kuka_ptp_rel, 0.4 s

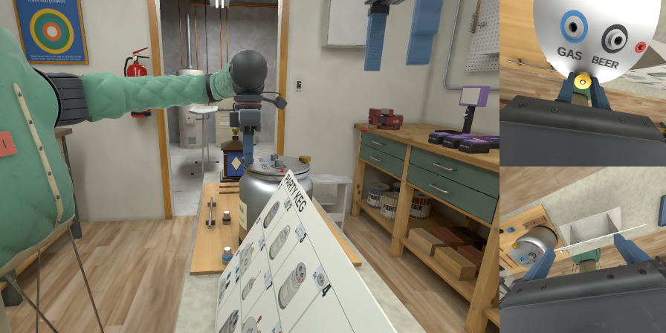R joints 118 36 -97 96 -67 97 -120, 766 -121 1223, 0 0 -100, 0 -100 0, 110. L joints 95 54 -85 130 97 -95 -97, 579 187 1017, 0 0 -100, 12 -99 0, 29. Torso joints 602. Base. Camera 598 -498 1189, -2 96 -27, 100 2 1

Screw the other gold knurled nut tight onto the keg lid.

L: PTP_REL {A1 -0.03, A2 0.05, A3 0.03, A4 0.01, A5 0.06, A6 0.06, A7 -0.09}
L: GRIP(43.7)
